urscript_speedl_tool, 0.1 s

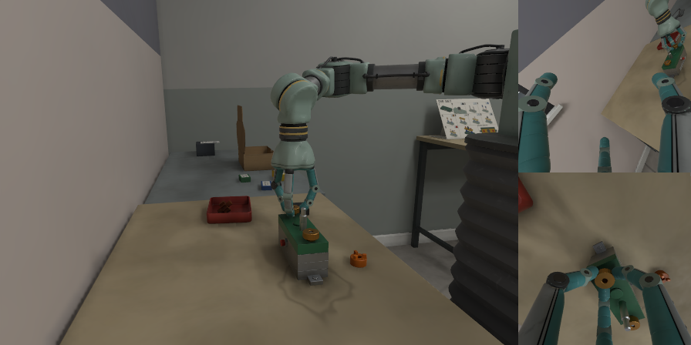R 69 246 710, 0 100 0, 69 0 -73, 24, tips 0 -19 147, 16 11 146, -18 9 146. L 272 12 214, -89 11 44, 46 21 86, 142, tips 0 82 147, 71 -41 147, -71 -41 147. Base. Camera 337, 0 23 97, 100 2 0

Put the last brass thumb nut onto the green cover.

speedl(in_tool([-0.004, 0.001, 0.005, 0.00, 0.00, 2.08]), a=5) # right
rq_move(240) # right
set_thumb([0.000, 0.000, 0.000]) # right
set_index([0.000, 0.000, 0.000]) # right
set_middle([0.000, 0.000, 0.000]) # right
speedl(in_tool([0.000, 0.000, 0.000, 0.00, 0.00, 0.00]), a=5) # left
rq_move(0) # left
set_thumb([0.000, 0.000, 0.000]) # left
set_index([0.000, 0.000, 0.000]) # left
set_middle([0.000, 0.000, 0.000]) # left
set_base([0.000, 0.000, 0.00])
